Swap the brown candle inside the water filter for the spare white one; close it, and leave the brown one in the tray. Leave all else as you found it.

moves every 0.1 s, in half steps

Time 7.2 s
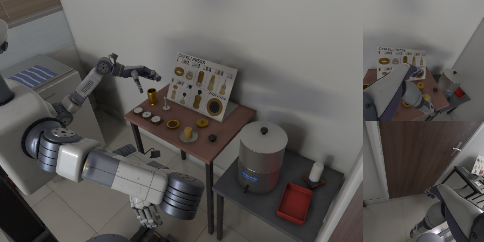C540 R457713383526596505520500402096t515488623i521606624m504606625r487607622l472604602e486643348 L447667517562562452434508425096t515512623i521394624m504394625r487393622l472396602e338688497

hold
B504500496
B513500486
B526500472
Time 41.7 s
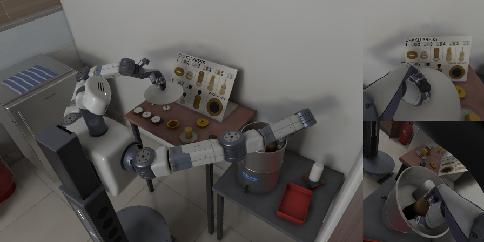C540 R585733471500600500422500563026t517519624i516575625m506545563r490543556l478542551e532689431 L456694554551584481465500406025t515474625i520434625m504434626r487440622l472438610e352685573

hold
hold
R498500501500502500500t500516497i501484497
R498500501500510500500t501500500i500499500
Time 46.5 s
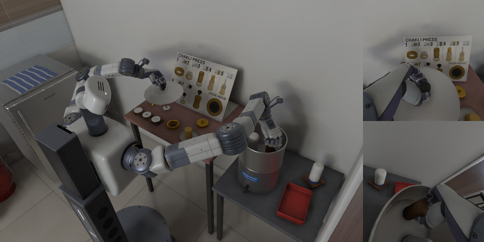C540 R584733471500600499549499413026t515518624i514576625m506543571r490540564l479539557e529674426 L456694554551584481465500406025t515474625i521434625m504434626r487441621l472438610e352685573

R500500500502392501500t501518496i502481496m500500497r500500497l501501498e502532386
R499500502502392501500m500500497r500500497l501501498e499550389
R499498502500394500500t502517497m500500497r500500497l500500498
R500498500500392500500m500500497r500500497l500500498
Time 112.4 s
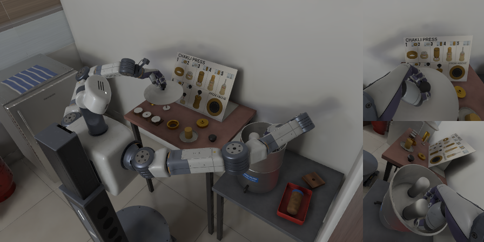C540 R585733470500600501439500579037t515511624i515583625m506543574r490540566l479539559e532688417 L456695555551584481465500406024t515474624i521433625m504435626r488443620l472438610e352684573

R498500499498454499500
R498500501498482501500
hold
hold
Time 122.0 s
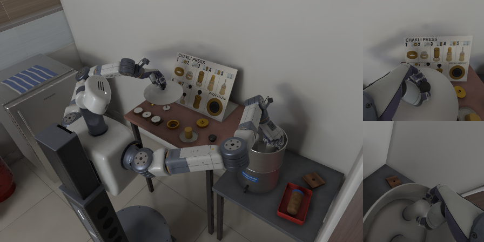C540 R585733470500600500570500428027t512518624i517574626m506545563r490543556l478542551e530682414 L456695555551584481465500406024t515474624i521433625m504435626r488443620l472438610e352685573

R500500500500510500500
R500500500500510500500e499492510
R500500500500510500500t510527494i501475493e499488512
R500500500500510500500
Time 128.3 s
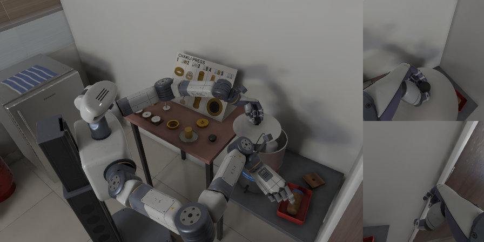C540 R570708386545588490538470413039t515510624i515584626m506543574r490540566l479539559e492675344 L568703481534581453422497438024t514473624i521433625m504435626r489443620l472438610e463687531

L538538486e513510463
L528536490e506500476
L521528492e504494482
L509516496t505475492e502496491
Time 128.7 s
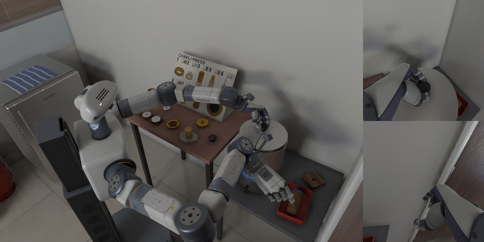C540 R570708387545588490539470413039t515510624i515584626m506543574r490540566l479539559e492675344 L574710479535581453422497437024t514473624i521433625m504435626r489443620l472438610e466688524

L501504498e499498498
Le497500503
L501498502
hold
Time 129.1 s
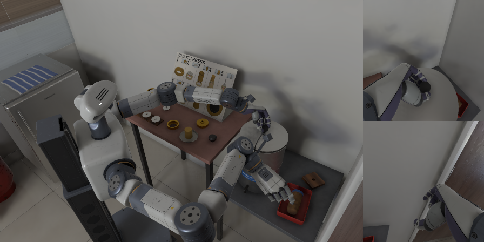C540 R570708387546588490539470413039t515510624i515584626m506543574r490540566l479539559e492675344 L575712478535581452422497437024t515474624i521433625m504435626r489443620l472438610e466687524

hold
L498498501498500501500
L498502501
L498504501
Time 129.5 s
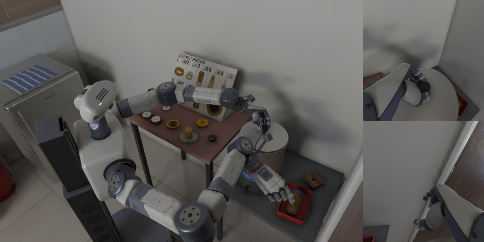C540 R570708387546588490539470413039t515510624i515584626m506543574r490540566l479539559e492675344 L575712478535580452422496437024t515474624i521433625m504435626r489443620l472438610e466688524

L500506500
L500506500
L500508500
L498508501
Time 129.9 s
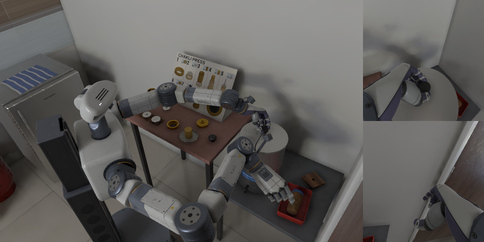C540 R570708387546588490539470413039t515510624i515584626m506543574r490540566l479539559e492675344 L575714478535580452422496437024t515474624i521433625m504435626r489443620l472438610e466689524

L498506501
L500506500
L500506500
L499504498
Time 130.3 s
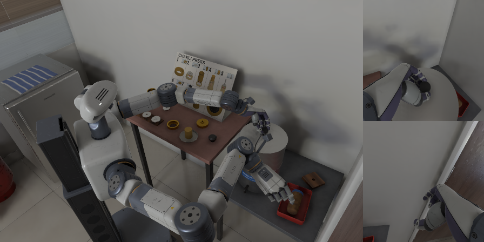C540 R570708387546588490539470413039t515510624i515584626m506543574r490540566l479539559e492675344 L575715478535580452422496437024t515474624i521433625m504435626r489443620l472438610e466690525

hold
hold
L500498500
hold
hold
Lr499500500
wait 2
L500500500t502485496i499511497m501505498
Lt500497500i500502500m500501500
Lt500502500i500498500m500498500r500498500l500498500
Lt500503500i500496500m500496500r500495500l500496500
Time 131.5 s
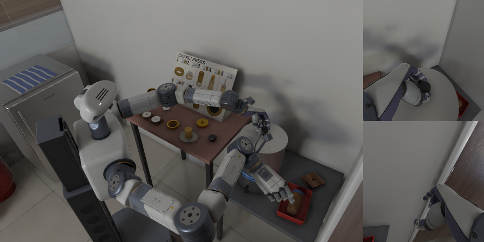C540 R570708387546588490539470413039t515510624i515584626m506543574r490540566l479539559e492675344 L575715478535580452422496437027t515475625i521432626m504434626r488443620l472438610e466690524

Lt500507499i500492499m500491499r501487501l500489500
Lt500518499i500481500m500481499r500475502l501480500
Lt500514500i500487500r500475501l499481500
Lt500508500m500491500r499480500l500487499
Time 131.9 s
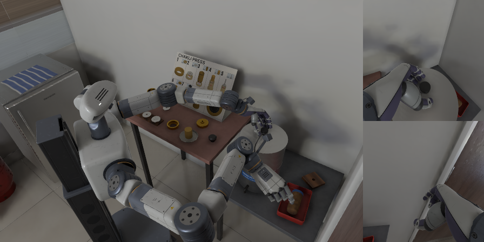C540 R570708387546588490538470413039t515510624i515584626m506543574r490540566l479539559e492675344 L575715478535580452422496437060t515491624i521415625m504415625r488417621l472416610e466690524

Lr499487499
hold
L497496503
L492484510r499500500e491480515
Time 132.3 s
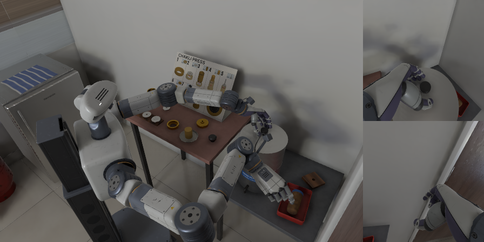C540 R570708387546588490539470413039t515510624i515584626m506543574r490540566l479539559e492675344 L575715478535580452422496437061t515491624i521416625m504415625r488408621l472413609e466690525

L487466520r500505501e486466524
L479444530r500507501e483464531
L473430538e479462537
L470420543
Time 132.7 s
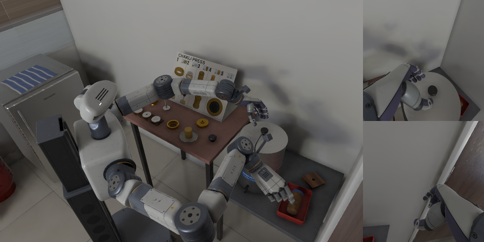C540 R570708387546588490539470413039t515510624i515584626m506543574r490540566l479539559e492675344 L570703485535580452422496437061t515491624i521416625m504415625r487415622l472413609e462682531

L469424541
L474436534
L483458523
L492480510
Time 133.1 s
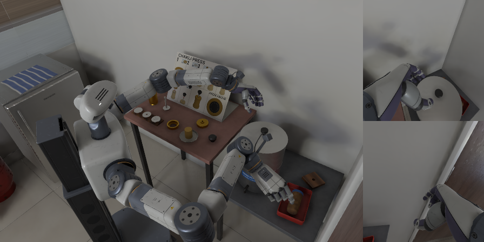C540 R570708387546588490539470413039t515510624i515584626m506543574r490540566l479539559e492675344 L566691491535580452422496437061t515491624i521416625m504415625r487415622l472413609e459676537

hold
hold
hold
L500500500
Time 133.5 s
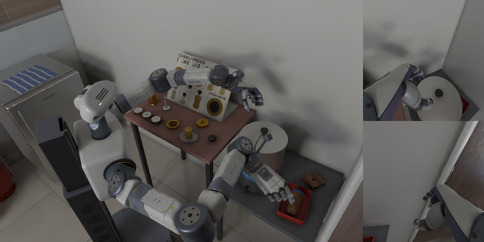C540 R570708387546588490539470413039t515510624i515584626m506543574r490540566l479539559e492675344 L565691492535580452422496437061t515491624i521416625m504415625r487415622l472413609e458676537

hold
hold
hold
hold
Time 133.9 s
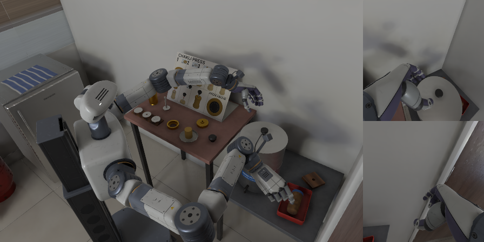C540 R570708387546588490539470413039t515510624i515584626m506543574r490540566l479539559e492675344 L565691492535580452422496437061t515491624i521416625m504415625r487415622l472413609e458676537

done
